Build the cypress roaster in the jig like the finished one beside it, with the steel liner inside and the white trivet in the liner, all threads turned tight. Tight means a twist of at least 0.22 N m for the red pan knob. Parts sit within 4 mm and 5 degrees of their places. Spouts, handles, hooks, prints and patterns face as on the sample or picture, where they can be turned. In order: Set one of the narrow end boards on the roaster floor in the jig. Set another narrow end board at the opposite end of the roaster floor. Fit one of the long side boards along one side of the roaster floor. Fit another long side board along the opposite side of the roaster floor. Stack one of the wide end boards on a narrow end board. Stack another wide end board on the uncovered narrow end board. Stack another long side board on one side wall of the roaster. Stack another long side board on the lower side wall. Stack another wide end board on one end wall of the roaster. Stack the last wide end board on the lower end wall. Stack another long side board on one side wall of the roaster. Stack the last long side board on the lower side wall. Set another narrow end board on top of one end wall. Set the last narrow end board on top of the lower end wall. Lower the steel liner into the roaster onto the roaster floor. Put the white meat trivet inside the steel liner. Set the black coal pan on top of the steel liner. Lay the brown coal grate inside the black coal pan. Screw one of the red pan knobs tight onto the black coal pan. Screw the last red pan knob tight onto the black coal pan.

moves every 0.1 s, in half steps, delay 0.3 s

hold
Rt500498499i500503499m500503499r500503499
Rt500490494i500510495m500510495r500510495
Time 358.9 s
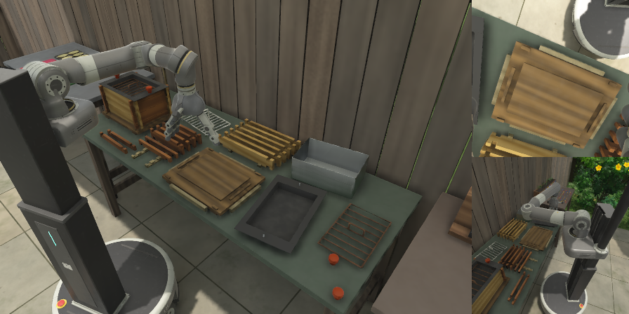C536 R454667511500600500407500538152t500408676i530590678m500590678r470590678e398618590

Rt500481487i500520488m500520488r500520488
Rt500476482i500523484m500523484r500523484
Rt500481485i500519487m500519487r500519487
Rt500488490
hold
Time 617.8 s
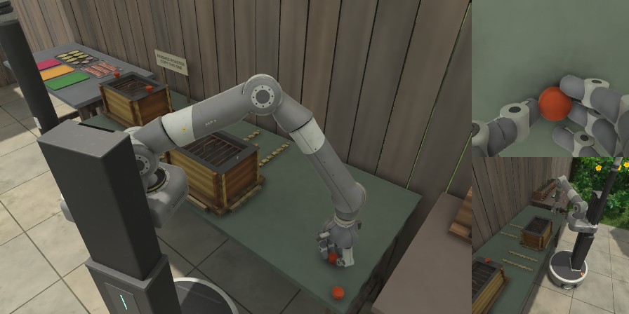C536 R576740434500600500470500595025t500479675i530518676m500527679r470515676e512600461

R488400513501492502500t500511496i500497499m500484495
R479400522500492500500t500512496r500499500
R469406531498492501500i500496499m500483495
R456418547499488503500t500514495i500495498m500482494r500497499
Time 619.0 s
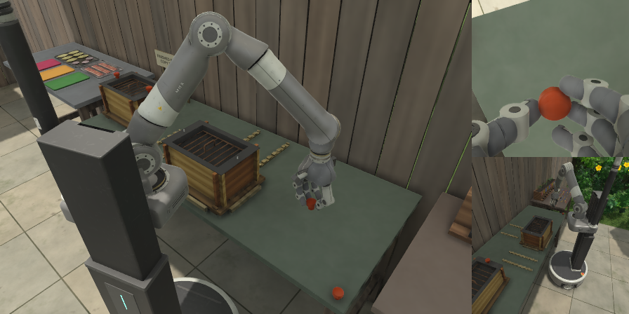C536 R553696459501600500447500585025t500479675i530518676m500527679r470514675e477561472

R427490577501486502500
R428490574501486502500t500507498m500486496r500502501
R428490574501484502500
R427488577501484502500t500506498m500487496
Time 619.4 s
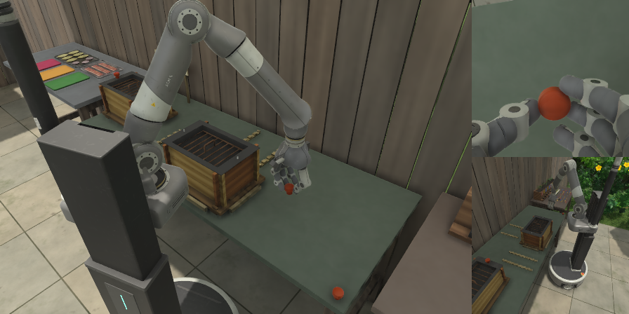C536 R534693478501600500437501577025t500478676i530518677m500526679r470516676e464555474

R426488575501486502500i500501500r500501500
R428490574501486502500t500506498e454486507
R428490574500484500500r500501500
R429490576500486500500
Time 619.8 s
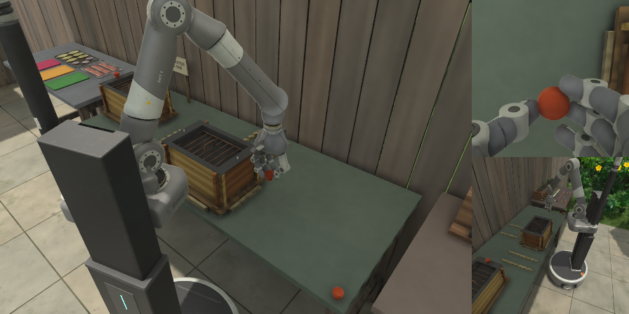C536 R518691494500600500428500570026t500477676i530518677m500526679r470517677e453550474

R428488574501486502500
R428488574501486502500t500507498i500499500
R428490574501486502500t500508498i500498500m500486496r500499500
R426490575501486502500i500498499
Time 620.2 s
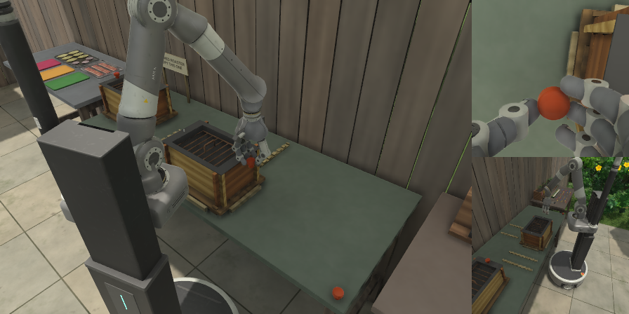C536 R504689509501600500422501562026t500477676i530519677m500526679r470518677e444548475

R426488575500488500500t500509497i500498499r500498499
R428488574500488500500
R427490577501486502500i500499500
R428490574501486502500
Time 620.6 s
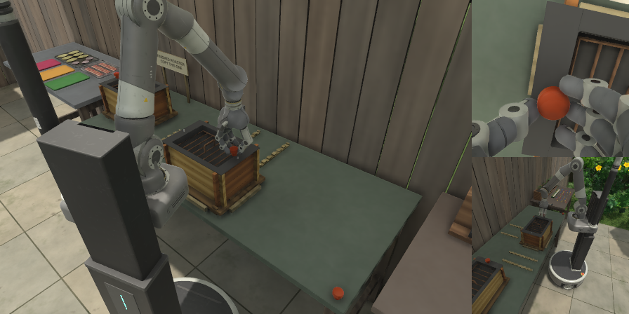C536 R488687525500600500416500554026t500477676i530518677m500526679r470517677e438547476

R428490574501488502500
R428490574501488502500
R427490577500486500500
R429490576500488500500
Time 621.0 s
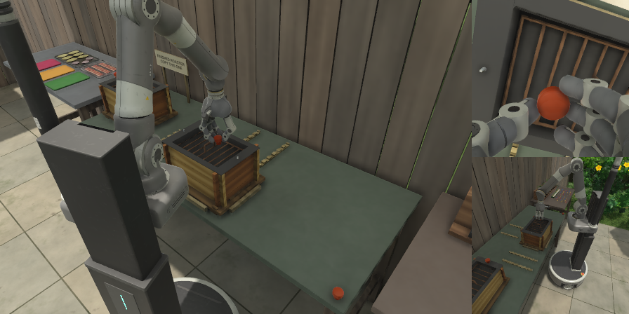C536 R472684542500600500411500545025t500477676i530518677m500526679r470516676e434548480

R428492574501490502500
R428496574501488502500e477516539
R428500574503488501500
R429510572502486499500
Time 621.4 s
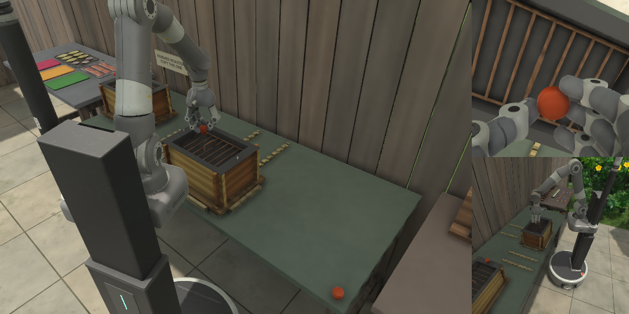C536 R454682561500600499407500536025t500477676i530518677m500526679r470516676e431551488

R437522565500484500500
R455532545501488502500
R479534524503492501500
R493520508
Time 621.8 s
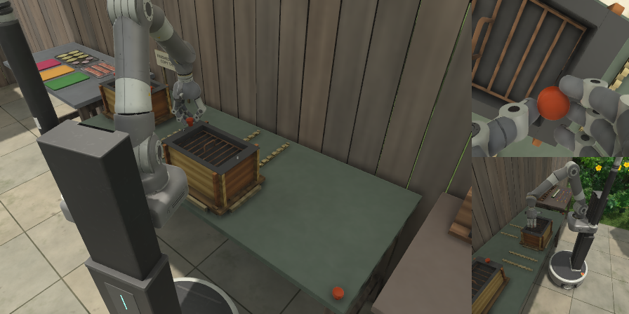C536 R440683575501600499404501527025t500477676i530518677m500526679r470516676e426556499

R498506501
hold
hold
hold
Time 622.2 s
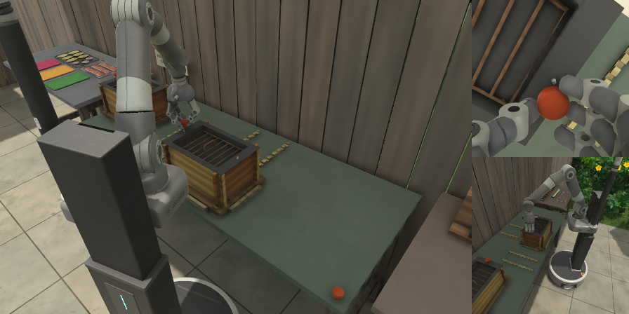C536 R435689580500600500402500522025t500477676i530518677m500526679r470516676e425559503

hold
R501500497
R499500494498500501500
R497502490
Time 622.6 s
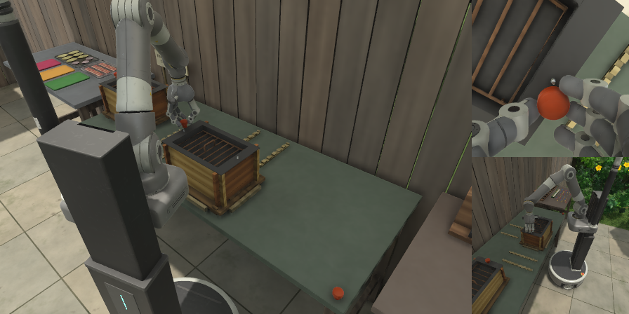C536 R435689580500600500402500522025t500477676i530518677m500526679r470516676e425559503

R496502488
R496504491
R497506495
R499508498
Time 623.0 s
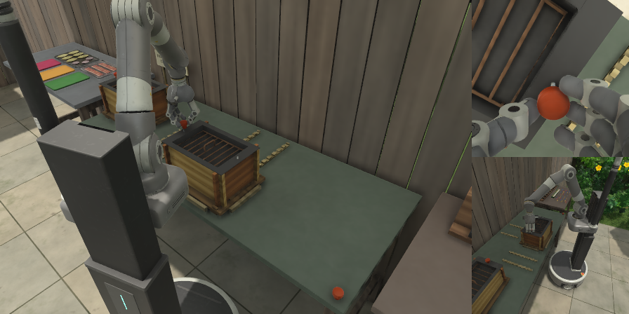C536 R435689578500600500402500522025t500477676i530518677m500526679r470516676e425558502

R501510497
R501510497
R500500500
Rm500485495
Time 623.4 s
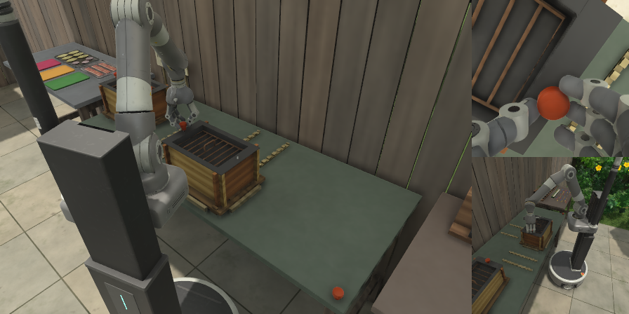C536 R434691577500600500402500522025t500477676i530518677m500526679r470516676e425558502

hold
hold
hold
hold
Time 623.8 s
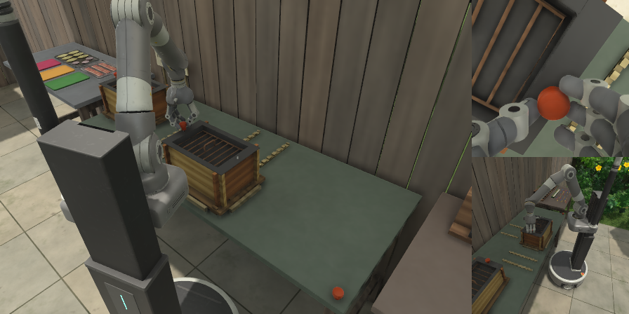C536 R434691577500600500402500522025t500477676i530518677m500526679r470516676e425558502

hold
R501500497
R501500497498500501500
R500502500
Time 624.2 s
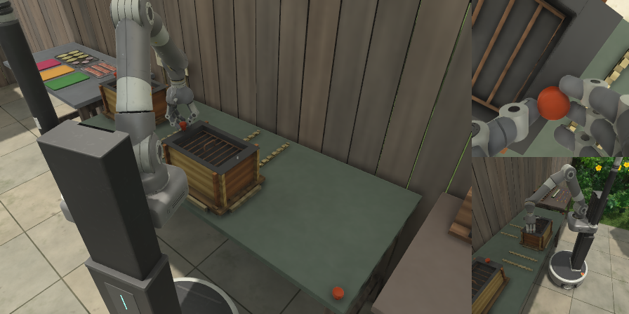C536 R434691577500600500402500522025t500477676i530518677m500526679r470516676e425558502

R501506502
R500510500
R500510500
R500506500
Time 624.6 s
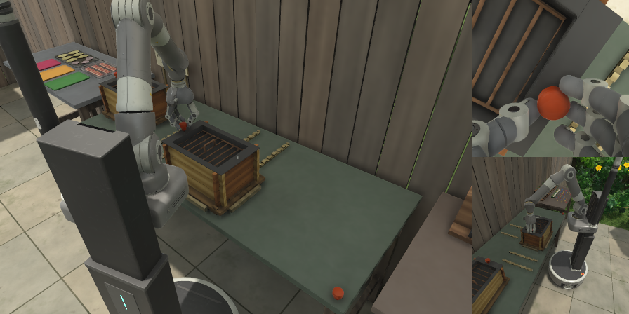C536 R434691577499600499402500522025t500477676i530518677m500526679r470516676e425559503

hold
hold
R502502499500524500500
R503502496500552500500
R504502496499582498500
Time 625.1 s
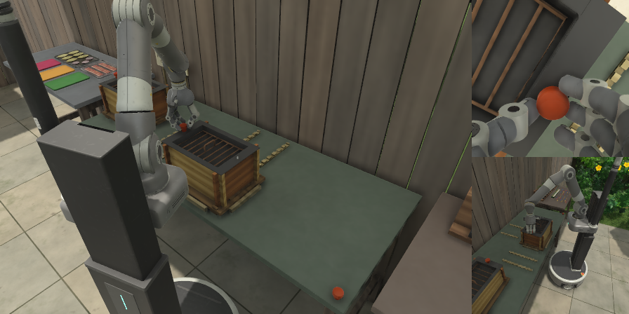C536 R434693577499600499402500522025t500477676i530517677m500525678r470516676e426559503

R505502493499606498500
R503502492500616500500
R502502490500616500500t500510497e463502498
R500502491500614500500e459502498
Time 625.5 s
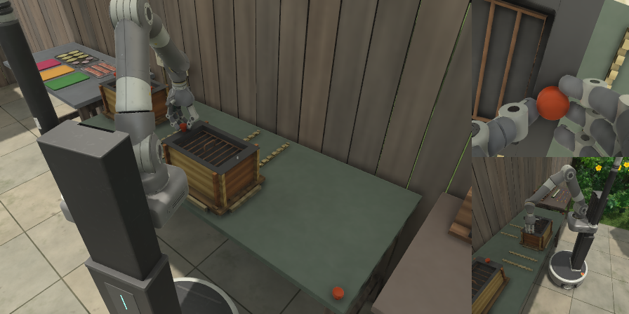C536 R435693576499600499430500572025t500477676i530517677m500525678r470516676e422559503

R497502490500612500500
R496502491500610500500
R495504494500610500500
R493502495497612499500
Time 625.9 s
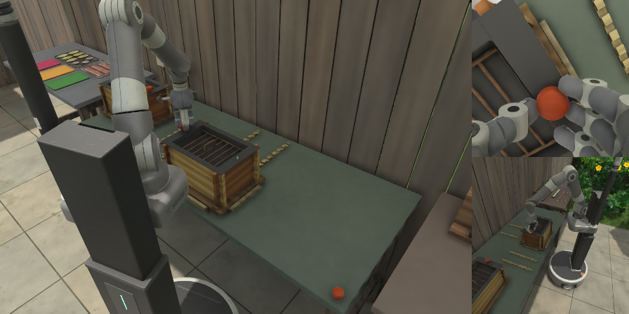C536 R436693575499600500499500600025t500477676i530517677m500525678r470516676e414559502

R491502496498612501500
R490504498500612500500e445516503
R489502501500614500500
R490502503500616500500
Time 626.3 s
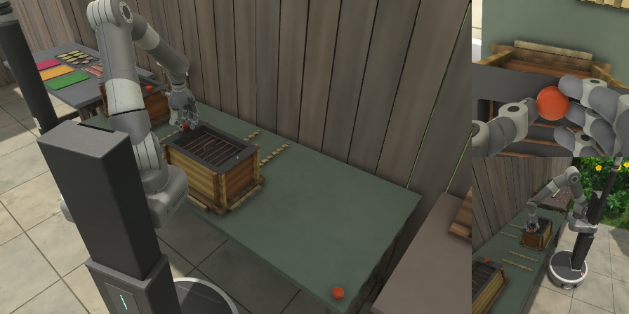C536 R434693573499600501580500560025t500477676i530517677m500525678r470516676e406560502

R491504504500616500500
R492504506500616500500
R494504510500616500500
R496502511500616500500e432550516
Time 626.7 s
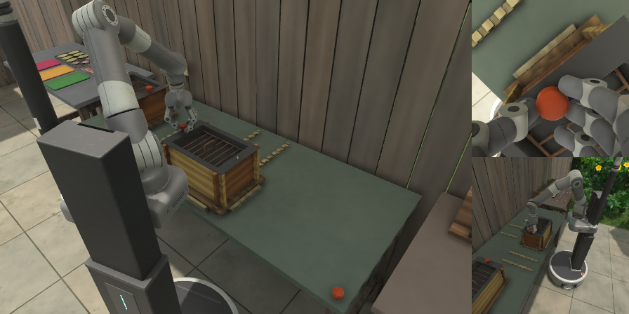C536 R433693573500600501599500488025t500477676i530517677m500525678r470516676e394565503

R498502510500616500500
R498504510500598500500
R502504508500576500500
R504502507500564500500
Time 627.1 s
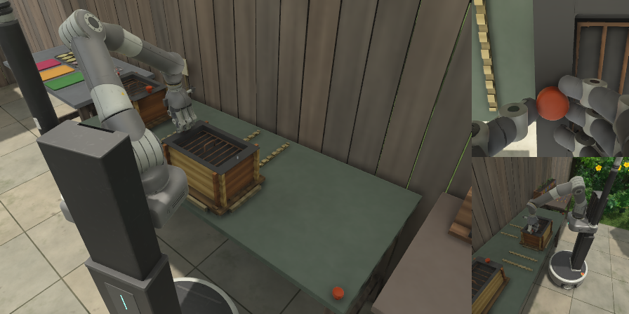C536 R431693574501600501554500416025t500477676i530517677m500525678r470516676e380574505

R503502505500558500500
R502504504500540500500
R504502503500516500500
R503502501
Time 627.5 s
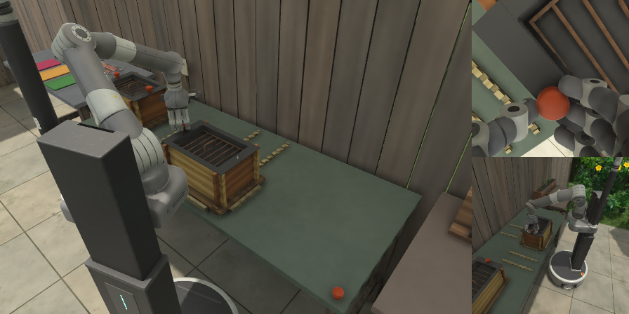C536 R431693576501600500500500400025t500477676i530517677m500525678r470516676e373582508

hold
Rt500508497m500488496
R500502500t500504499m500495499
Rt500499500i500501500m500501500
